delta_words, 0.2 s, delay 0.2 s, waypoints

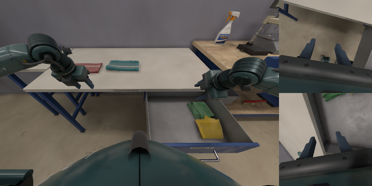R 293 325 327, -1 87 50, 0 50 -87, 55. L -262 297 337, 0 94 33, 100 0 0, 54. Base. Head 0 46. Camera 1257, 0 72 70, 100 0 0

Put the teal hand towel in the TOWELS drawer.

R right 0 tipaway 0 L right 0 tipaway 0 B505560502 E500500
